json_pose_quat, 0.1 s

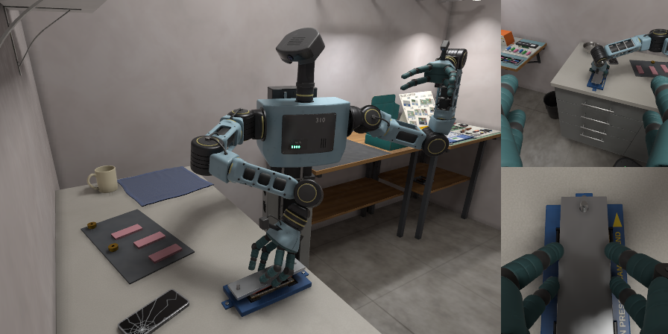R 548 -253 923, 19 -54 -82, -94 -33 0, 35, tips 19 -26 132, 19 25 131, -19 31 132, -19 -31 132. L 290 301 1330, 55 -78 -29, -81 -58 4, 112, tips 19 66 131, 19 -66 131, -19 -66 131, -19 66 131. Base. Camera 1184 -394 1440, -92 16 -35, 17 98 -1
{"right": {"position": [0.548, -0.253, 0.923], "rotation": [0.172, 0.778, -0.552, 0.246], "gripper": 0.035, "thumb": [0.019, -0.026, 0.132], "index": [0.019, 0.025, 0.131], "middle": [-0.019, 0.031, 0.132], "ring": [-0.019, -0.031, 0.132]}, "left": {"position": [0.290, 0.301, 1.330], "rotation": [0.286, 0.721, -0.358, 0.521], "gripper": 0.112, "thumb": [0.019, 0.066, 0.131], "index": [0.019, -0.066, 0.131], "middle": [-0.019, -0.066, 0.131], "ring": [-0.019, 0.066, 0.131]}, "base": [0.000, 0.000, 0.000]}

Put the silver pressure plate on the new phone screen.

{"right": {"position": [0.548, -0.253, 0.917], "thumb": [0.019, -0.026, 0.131], "index": [0.019, 0.026, 0.131], "middle": [-0.019, -0.011, 0.114], "ring": [-0.019, 0.012, 0.114]}, "left": {"rotation": [0.285, 0.720, -0.358, 0.521]}}
